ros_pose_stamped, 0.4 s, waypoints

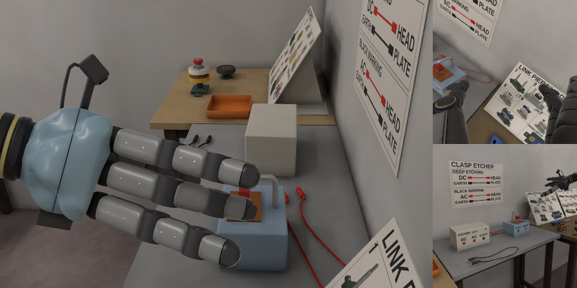R 538 -283 300, 91 2 -41, 18 -91 37, 147, tips 0 -87 176, 30 125 157, 0 84 179, -30 125 157. Camera 502 -650 547, 13 88 -46, 99 -17 -5
pose: {position: {x: 0.5380, y: -0.2827, z: 0.3003}, orientation: {x: 0.819, y: 0.181, z: 0.535, w: 0.108}}
gripper: {position: 0.1473}
thumb: {thumb_x: 0.0000, thumb_y: -0.0867, thumb_z: 0.1764}
index: {index_x: 0.0303, index_y: 0.1248, index_z: 0.1568}
middle: {middle_x: 0.0000, middle_y: 0.0838, middle_z: 0.1786}
ring: {ring_x: -0.0303, ring_y: 0.1248, ring_z: 0.1568}

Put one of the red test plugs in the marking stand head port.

pose: {position: {x: 0.5548, y: -0.2609, z: 0.2931}, orientation: {x: 0.825, y: 0.291, z: 0.459, w: 0.156}}
gripper: {position: 0.1201}
thumb: {thumb_x: 0.0000, thumb_y: -0.0739, thumb_z: 0.1755}
index: {index_x: 0.0303, index_y: 0.1251, index_z: 0.1570}
middle: {middle_x: 0.0000, middle_y: 0.0672, middle_z: 0.1776}
ring: {ring_x: -0.0303, ring_y: 0.1251, ring_z: 0.1570}
